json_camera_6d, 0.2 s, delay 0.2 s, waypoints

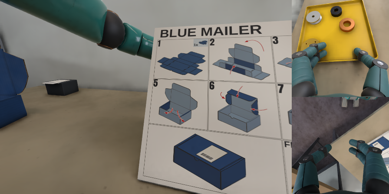R 406 76 -106, -9 92 39, -70 -34 63, 44, tips 0 -31 145, 12 30 147, -12 30 146. L 326 28 492, 70 70 15, -22 41 -88, 69, tips 0 43 144, 12 -43 145, -12 -43 145. Base. Head 46 18. Camera 981, 0 -95 -31
{"right": {"position": [0.406, 0.076, -0.106], "rotation": [-0.710, 0.213, -0.671, -0.698, -0.341, 0.630], "gripper": 0.044, "thumb": [0.000, -0.031, 0.145], "index": [0.012, 0.030, 0.147], "middle": [-0.012, 0.030, 0.146]}, "left": {"position": [0.326, 0.028, 0.492], "rotation": [0.681, -0.583, -0.443, -0.220, 0.413, -0.884], "gripper": 0.069, "thumb": [0.000, 0.043, 0.144], "index": [0.012, -0.043, 0.145], "middle": [-0.012, -0.043, 0.145]}, "base": [0.000, 0.000, 0.000], "head": [0.799, 0.313]}

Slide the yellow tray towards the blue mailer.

{"right": {"position": [0.406, 0.076, -0.106], "rotation": [-0.710, 0.213, -0.672, -0.698, -0.341, 0.630], "gripper": 0.044, "thumb": [0.000, -0.031, 0.145], "index": [0.012, 0.030, 0.147], "middle": [-0.012, 0.029, 0.147]}, "left": {"position": [0.319, 0.031, 0.494], "rotation": [0.684, -0.576, -0.447, -0.224, 0.417, -0.881], "gripper": 0.070, "thumb": [0.000, 0.044, 0.144], "index": [0.012, -0.043, 0.145], "middle": [-0.012, -0.042, 0.145]}, "base": [0.000, 0.000, 0.000], "head": [0.798, 0.313]}
